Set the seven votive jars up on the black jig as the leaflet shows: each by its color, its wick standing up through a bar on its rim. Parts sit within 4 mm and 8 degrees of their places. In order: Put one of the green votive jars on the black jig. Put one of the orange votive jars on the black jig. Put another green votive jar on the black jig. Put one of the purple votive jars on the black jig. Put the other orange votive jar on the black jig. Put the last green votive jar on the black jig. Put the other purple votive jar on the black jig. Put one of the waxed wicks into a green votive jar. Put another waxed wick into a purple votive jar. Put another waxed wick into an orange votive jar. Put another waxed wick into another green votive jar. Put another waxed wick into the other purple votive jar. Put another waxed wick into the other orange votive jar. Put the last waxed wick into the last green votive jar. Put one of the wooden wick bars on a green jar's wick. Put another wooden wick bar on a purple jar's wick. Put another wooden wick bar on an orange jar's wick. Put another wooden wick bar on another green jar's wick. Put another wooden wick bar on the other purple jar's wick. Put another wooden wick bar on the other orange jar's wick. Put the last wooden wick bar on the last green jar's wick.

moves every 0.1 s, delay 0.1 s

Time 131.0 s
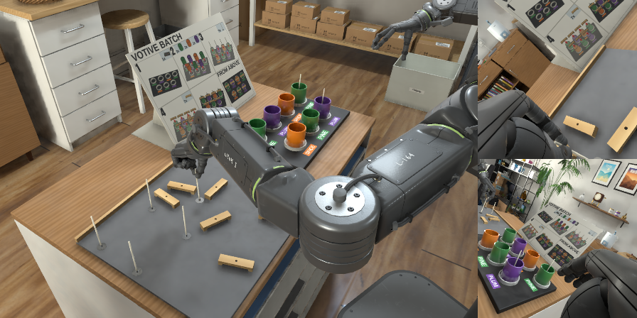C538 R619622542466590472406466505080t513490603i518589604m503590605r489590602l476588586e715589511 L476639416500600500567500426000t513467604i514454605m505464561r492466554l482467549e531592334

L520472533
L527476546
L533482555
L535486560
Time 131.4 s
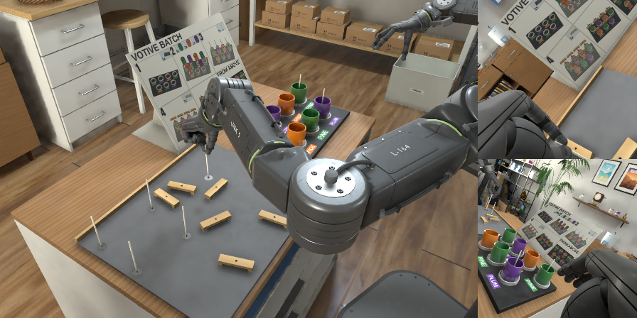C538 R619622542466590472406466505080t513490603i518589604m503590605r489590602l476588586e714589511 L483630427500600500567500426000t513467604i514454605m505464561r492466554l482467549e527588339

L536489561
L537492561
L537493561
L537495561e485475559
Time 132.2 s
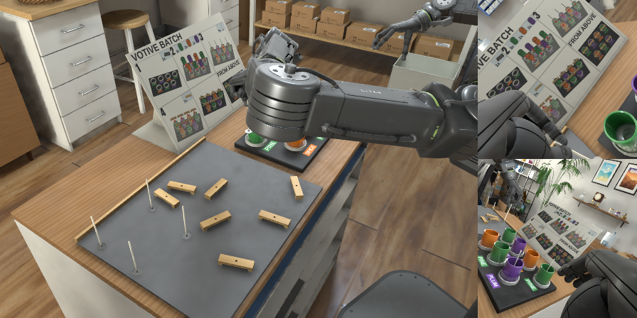C538 R619622542466590472406466505080t513490603i518589604m503590605r489590602l476588586e715589510 L507625469500600499567500426000t513467604i514454605m505464561r492466554l482467549e516572374

L536498562
L536498562
L536499561
L536499560e521498565
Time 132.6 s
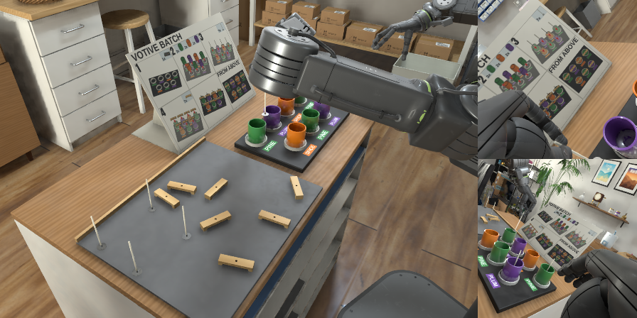C538 R619622542466590472406466505080t513490603i518589604m503590605r489590602l476588586e715589510 L520625490500600499567499426000t513467604i514454605m505464561r492466554l482467549e518567397

L535499559e525499562
L533499556e528501558
L528499547
L522499537
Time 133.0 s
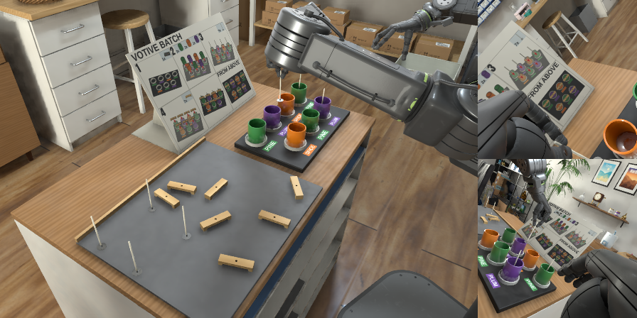C538 R619622542466590472406466505080t513490603i518589604m503590605r489590602l476588586e715589510 L532625510500600499567499426000t513467604i514454605m505464561r492466554l482467549e526566418

L514499524
L508499515
L504499507
hold
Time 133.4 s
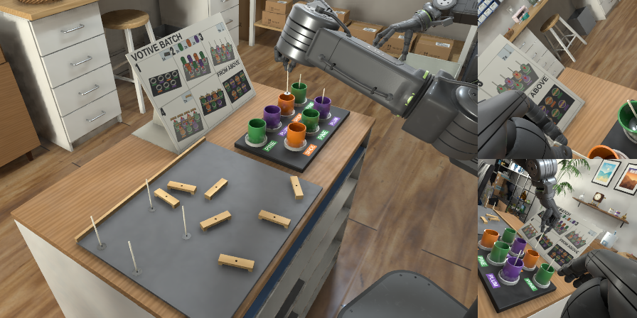C538 R619622542466590472406466505080t513490603i518589604m503590605r489590602l476588586e715589510 L537625519500600499567500426000t513467604i514454605m505464561r492466554l482467549e532568428

hold
hold
hold
hold
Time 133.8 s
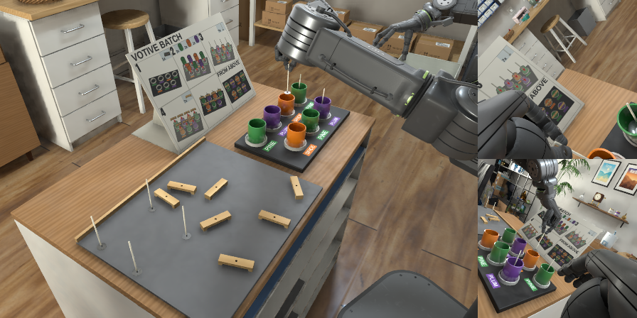C538 R619622542466590472406466505080t513490603i518589604m503590605r489590602l476588586e715589510 L537625520500600500567500426000t513467604i514454605m505464561r492466554l482467549e532568429

L499499498
L498499497
hold
hold
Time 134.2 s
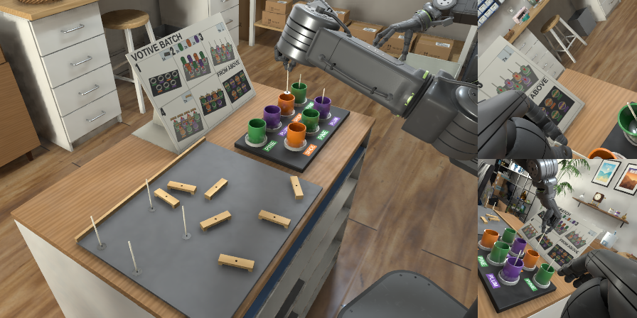C538 R619622542466590471406466505080t513490603i518589604m503590605r489590602l476588586e715589510 L537625519500600500567500426000t513467604i514454605m505464561r492466554l482467549e532568429

hold
hold
L500504499
L501510499
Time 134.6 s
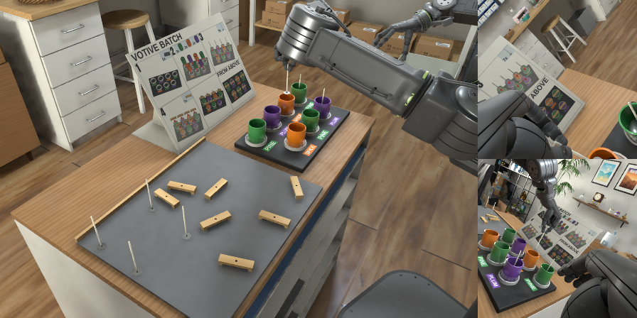C538 R619622542466590472406466505080t513490603i518589604m503590605r489590602l476588586e715589510 L536625519500600500567500426000t513467604i514454605m505464561r492466554l482467549e532568429

L501520498
L500527498
L500531498e500514504
L500529499e501514505
